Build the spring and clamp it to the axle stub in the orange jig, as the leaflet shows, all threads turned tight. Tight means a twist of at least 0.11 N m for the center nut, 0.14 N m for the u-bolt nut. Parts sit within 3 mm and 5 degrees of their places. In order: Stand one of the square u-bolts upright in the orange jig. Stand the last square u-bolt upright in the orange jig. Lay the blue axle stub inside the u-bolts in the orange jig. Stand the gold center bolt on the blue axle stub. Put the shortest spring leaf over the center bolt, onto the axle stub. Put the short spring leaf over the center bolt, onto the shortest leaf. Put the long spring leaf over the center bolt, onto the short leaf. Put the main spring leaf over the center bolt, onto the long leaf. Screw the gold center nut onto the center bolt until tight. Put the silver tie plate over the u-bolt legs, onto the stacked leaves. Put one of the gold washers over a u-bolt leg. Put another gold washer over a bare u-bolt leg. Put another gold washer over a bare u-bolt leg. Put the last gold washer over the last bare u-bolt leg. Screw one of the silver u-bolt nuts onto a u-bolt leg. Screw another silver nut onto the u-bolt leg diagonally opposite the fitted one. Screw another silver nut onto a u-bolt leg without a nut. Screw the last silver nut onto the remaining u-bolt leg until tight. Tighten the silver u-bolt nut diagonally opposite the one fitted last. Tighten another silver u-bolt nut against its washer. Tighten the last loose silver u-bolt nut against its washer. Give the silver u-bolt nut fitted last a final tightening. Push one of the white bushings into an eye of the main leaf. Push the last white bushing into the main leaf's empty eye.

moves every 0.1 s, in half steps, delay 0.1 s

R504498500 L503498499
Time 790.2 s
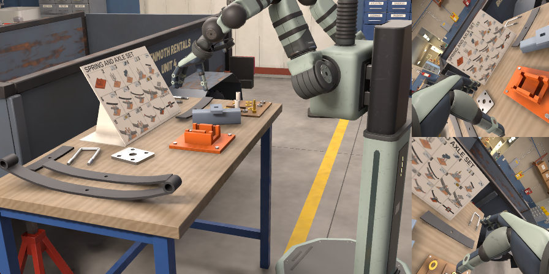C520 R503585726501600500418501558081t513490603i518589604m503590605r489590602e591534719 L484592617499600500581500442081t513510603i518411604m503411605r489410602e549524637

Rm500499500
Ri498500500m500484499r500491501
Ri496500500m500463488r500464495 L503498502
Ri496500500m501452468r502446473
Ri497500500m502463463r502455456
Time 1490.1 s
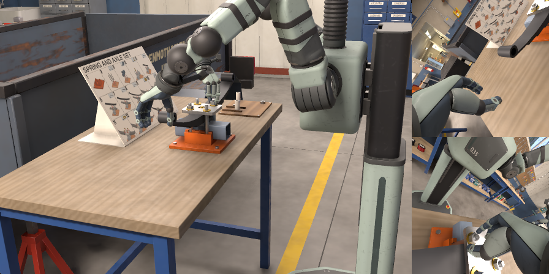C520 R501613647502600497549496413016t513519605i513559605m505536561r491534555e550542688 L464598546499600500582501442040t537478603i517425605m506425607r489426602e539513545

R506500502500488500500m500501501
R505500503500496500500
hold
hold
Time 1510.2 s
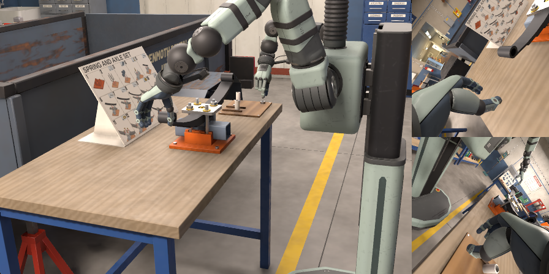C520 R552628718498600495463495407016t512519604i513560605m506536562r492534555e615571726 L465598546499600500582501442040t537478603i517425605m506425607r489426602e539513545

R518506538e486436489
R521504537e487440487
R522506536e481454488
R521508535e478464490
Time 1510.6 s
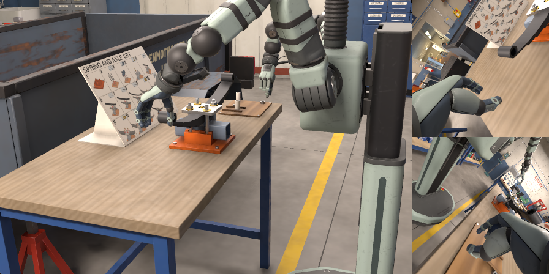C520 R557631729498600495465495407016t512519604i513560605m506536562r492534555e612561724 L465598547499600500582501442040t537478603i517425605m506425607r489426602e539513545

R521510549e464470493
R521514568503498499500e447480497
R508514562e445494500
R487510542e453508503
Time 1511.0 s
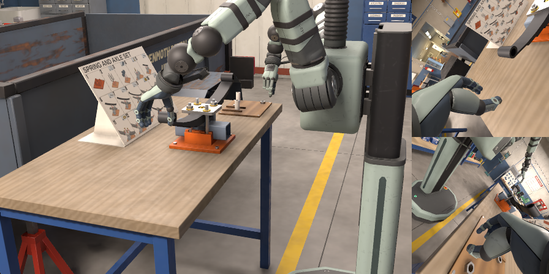C520 R561634741499600495465495407016t512519604i513560605m506536562r492534555e605554722 L465598547499600500582501442040t537478603i517425605m506425607r489426602e539513545

R474504526e460512503
R466502516e466512502
R470506509e475512503
R480514506e483514504
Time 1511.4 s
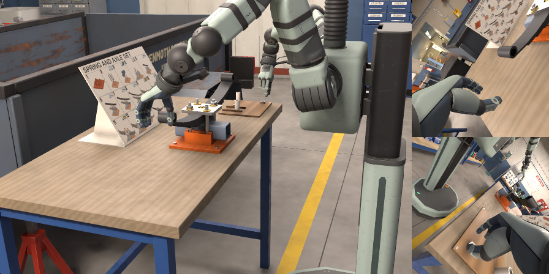C520 R557636749499600495465495407016t512519604i513560605m506536562r492534555e596556723 L465598547499600500582501442040t537478603i517425605m506425607r489426602e539513545

R489514502
R496506500
hold
R501498498
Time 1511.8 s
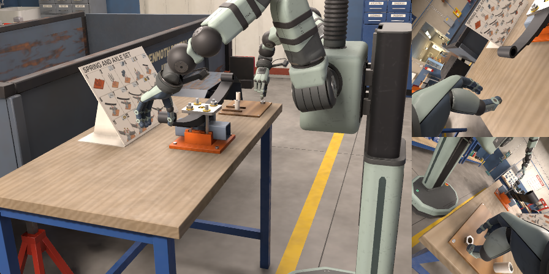C520 R553638750499600495465495407016t512519604i513560605m506536562r492534555e593558723 L465598547499600500582501442040t537478603i517425605m506425607r489426602e539513545

hold
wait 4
R500498496
R500496493
hold
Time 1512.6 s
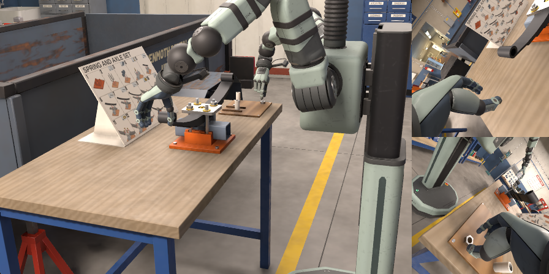C520 R553638750499600496465496407016t512519604i513560605m506536562r492534555e593558723 L465598547499600500582501442040t537478603i517425605m506425607r489426602e539513545

hold
R501500498
R501508498
R499514497
R500518496
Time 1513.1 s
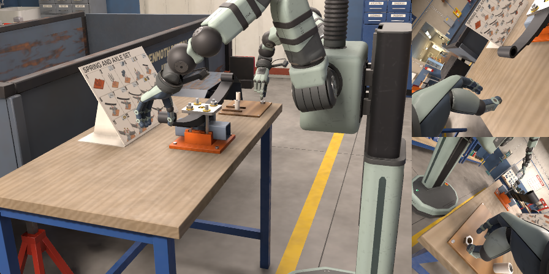C520 R553639749499600496465496407016t512519604i513560605m506536562r492534555e594558723 L465598547499600500582501442040t537478603i517425605m506425607r489426602e539513545

R502518497
R501514498
R501510498
R501504498500500500500
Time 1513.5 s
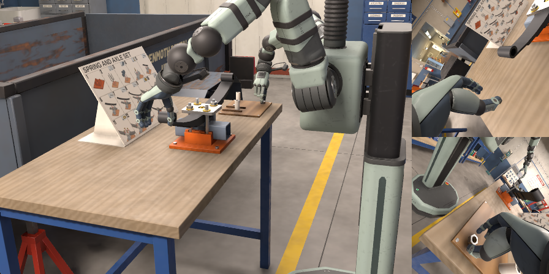C520 R553643749499600496465495407016t512519604i513560605m506536562r492534555e593561724 L465598547499600500582501442040t537478603i517425605m506425607r489426602e539513545

hold
hold
Rt500501500i500498500
Rt500504500i500495500
hold
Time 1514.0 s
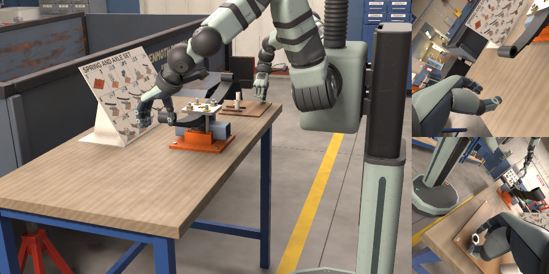C520 R553644749499600495465495407016t512519604i513560605m506536562r492534555e593561724 L465598547499600500582501442040t537478603i517425605m506425607r489426602e539513545

Ri500495500
Rt500503500i500495500
Rt500503500i500495500
Rt500503500i500495500
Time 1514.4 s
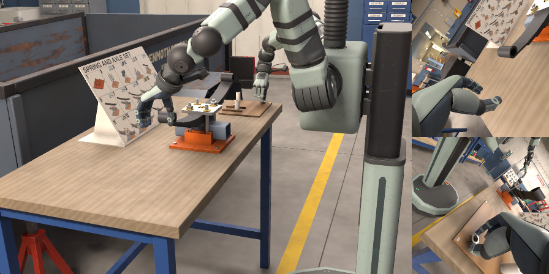C520 R553644749499600495465495407010t512523604i513554605m506536562r492534555e593561724 L465598547499600500582501442040t537478603i517425605m506425607r489426602e539513545

Rt500501500i500498499
Rt501505499i501494498m500500499r500500499
Rt501509497i502490496m500500497r500500497
Rt501511497i502489497
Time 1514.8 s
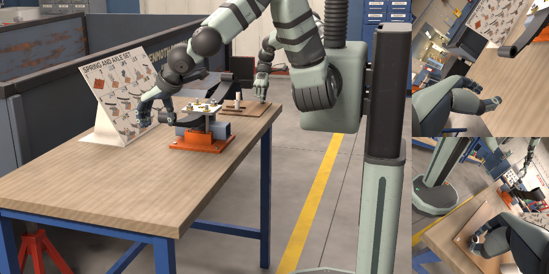C520 R553644749499600495465495407008t513523604i513552605m506536562r492534555e593561724 L465598547499600500582501442040t537478603i517425605m506425607r489426602e539513545

R501496498t501512497i502489497m500500497
R501492498t501511497m500500497r500500498
R501486498r500500498
R502484497m500500497r500500498
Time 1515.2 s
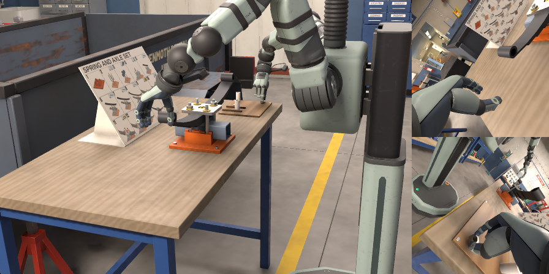C520 R553643749499600495465495407007t513524604i514551606m506536558r492534552e593561724 L465598547499600500582501442040t537478603i517425605m506425607r489426602e539513545

R502480497
R502478497i501489496m500500497r500501498
R501482498
R501488498e501492498
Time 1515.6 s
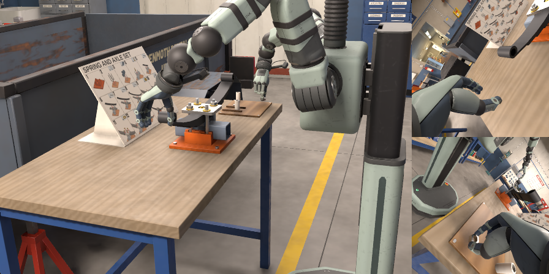C520 R553640749499600496465495407007t513524604i514551606m506536556r492534550e594559724 L465598547499600500582501442040t537478603i517425605m506425607r489426602e539513545

Rm500501499r500501498e501494498
hold
hold
R501478498
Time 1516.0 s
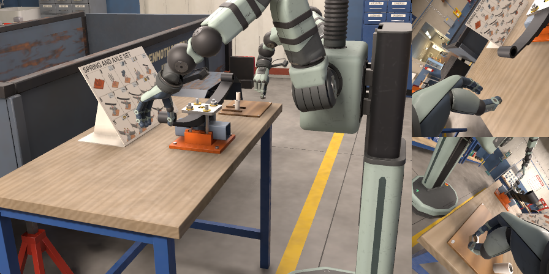C520 R553638749499600495465495407007t513524604i513550605m506537554r492535548e594557723 L465598547499600500582501442040t537478603i517425605m506425607r489426602e539513545

R501454498
R500424496
R500402496
R500384496
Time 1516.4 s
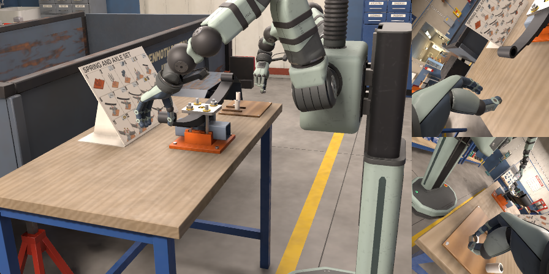C520 R553630749499600495465495407007t513524604i513550605m506537553r492535547e595552721 L465598547499600500582501442040t537478603i517425605m506425607r489426602e539513545

R501382491498496499500
R497402472498488499500
R490428449500480500500
R485458424500470500500
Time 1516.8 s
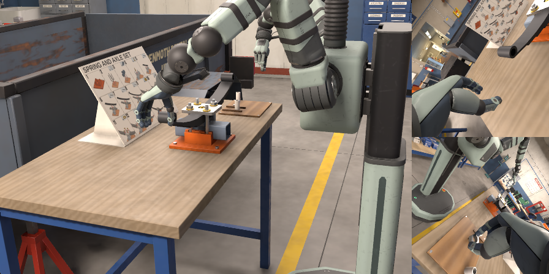C520 R552607747499600495468495405007t513524604i513550605m506537553r492535547e595541715 L465598547499600500582501442040t537478603i517425605m506425607r489426602e539513545

R479482403500462500500
R477494395500456500500
R474498393500456500500
R467498396500456500500
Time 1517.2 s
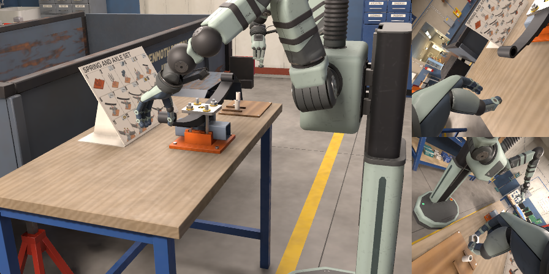C520 R548601729501600495494495400007t513524604i513550605m506537553r492535547e594531707 L465598546499600500582501442040t537478603i517425605m506425607r489426602e539513545

R461498399500456500500
R450498404500456500500
R444498407499456502500
R435500413497458501500
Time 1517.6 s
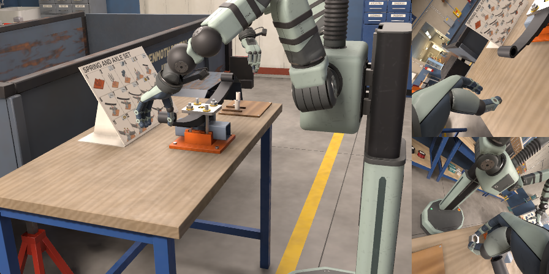C520 R540601707502600497527496404007t513524604i513550605m506537553r492535547e588525700 L465598546499600500582501442040t537478603i517425605m506425607r489426602e539513545

R427500417497458501500
R419500422500460500500
R416500427500462500500
R417500430499462502500
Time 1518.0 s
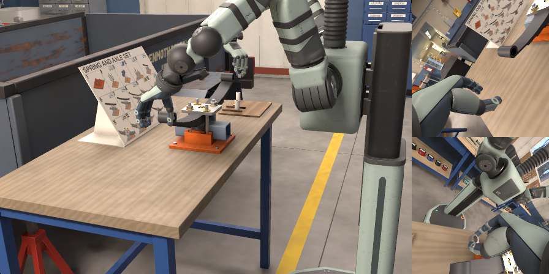C520 R524601689504600497555495417007t513524604i513550605m506537553r492535547e572526693 L465598546499600500582501442040t537478603i517425605m506425607r489426602e539513545

R419498434499462502500
R430498443499468502500
R442500453499474502500
R460500467499482502500
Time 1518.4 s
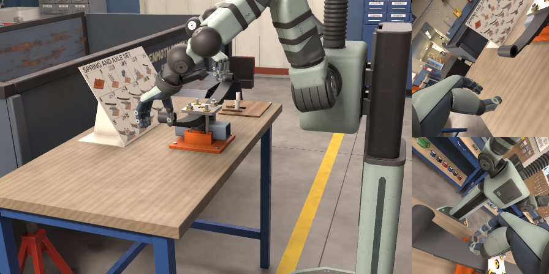C520 R507601675504600497575495434007t513524604i513550605m506537553r492535547e555533683 L464598546499600500582501442040t537478603i517425605m506425607r489426602e539513545

R475498479500488500500
R491498492
hold
hold
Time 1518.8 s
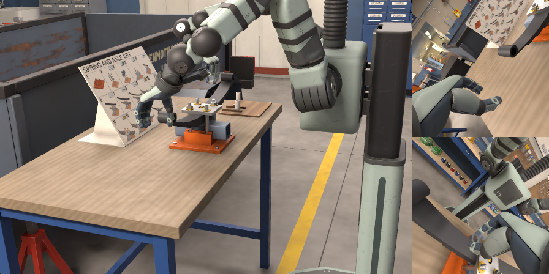C520 R500601670505600497581495442007t513524604i513550605m506537553r492535547e548537678 L464598546499600500582501442040t537478603i517425605m506425607r489426602e539513545

hold
hold
R503500502
R505500503
hold
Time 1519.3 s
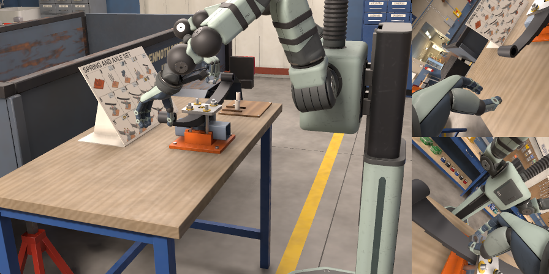C520 R500602670505600497581495442007t513524604i513550605m506537553r492535547e548537678 L465598546499600500582501442040t537478603i517425605m506425607r489426602e539513545

R503498502
hold
hold
B500499505
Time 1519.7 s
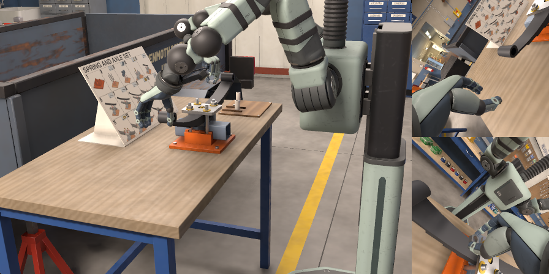C520 R501602671504600497581495442007t513524604i513550605m506537553r492535547e548536678 L465598546499600500582501442040t537478603i517425605m506425607r489426602e539513545

B500495518
B499491537
B499487552
B499485560
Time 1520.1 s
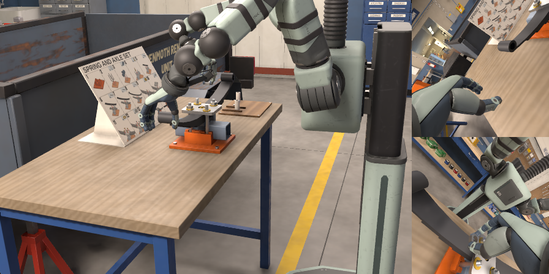C520 R496602666505600497585494448007t513524604i513550605m506537553r492535547e545536677 L470598539499600500586501449040t537478603i517425605m506425607r489426602e543513543

B500484561
B499486553
B499490539
B500495520
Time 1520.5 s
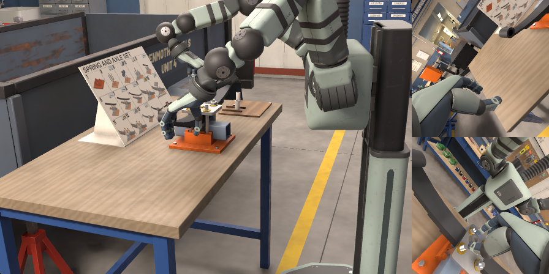C520 R489602654505600498593495463007t513524604i513550605m506537553r492535547e534537673 L484598524499600500593501464040t537478603i517425605m506425607r489426602e555513540

hold
hold
hold
hold
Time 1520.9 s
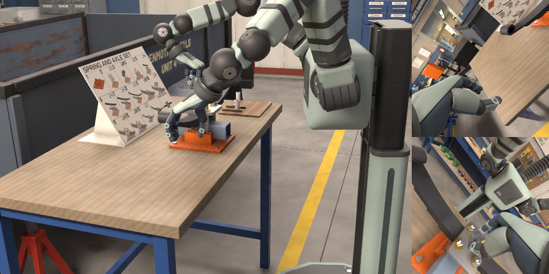C520 R488602652505600498593495465007t513524604i513550605m506537553r492535547e532537671 L485598522499600500594501465040t537478603i517425605m506425607r489426602e558513540

hold
R503510502
R505522503
R503524502
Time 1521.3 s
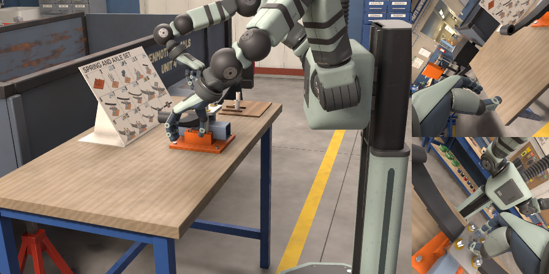C520 R488603652505600498593495465007t513524604i513550605m506537553r492535547e532537671 L485598522499600500594501465040t537478603i517425605m506425607r489426602e558513540

R503518502
R503510502
R502504501
R503500499
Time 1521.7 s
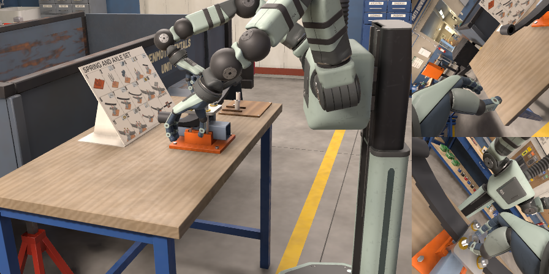C520 R488607652505600498593495465007t513524604i513550605m506537553r492535547e531538672 L485598522499600500594501465040t537478603i517425605m506425607r489426602e558513540

hold
hold
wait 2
R502506501
R502514501
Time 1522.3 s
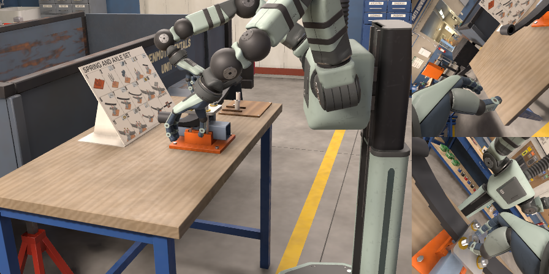C520 R488607652505600498593495465007t513524604i513550605m506537553r492535547e531538672 L485598522499600500594501465040t537478603i517425605m506425607r489426602e558513540

R502520501
R502520501
R502516501
R503514502
